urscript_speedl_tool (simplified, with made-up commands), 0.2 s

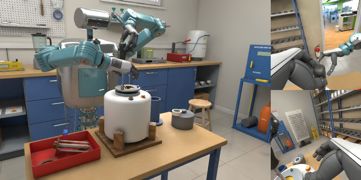R -33 153 838, 19 57 80, 97 0 -24, 46, tips 15 16 124, 21 77 126, 4 77 125. L -52 44 929, -39 85 -36, -68 0 74, 25, tips 20 -23 124, 21 -64 124, 3 -62 124. Base. Camera 1243, 1 26 97, 100 -3 0

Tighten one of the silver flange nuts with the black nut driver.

right: speedl(in_tool([0.000, 0.000, 0.000, 0.00, 0.00, 0.00]), a=5)
right: rq_move(133)
right: set_thumb([0.000, 0.000, 0.000])
right: set_index([0.000, 0.000, 0.000])
right: set_middle([0.000, 0.000, 0.000])
left: speedl(in_tool([-0.001, -0.003, -0.001, -0.28, -0.02, 0.47]), a=5)
left: rq_move(229)
left: set_thumb([-0.008, 0.000, 0.000])
left: set_index([0.000, 0.000, 0.000])
left: set_middle([0.000, 0.000, 0.000])
set_base([0.000, 0.000, 0.00])
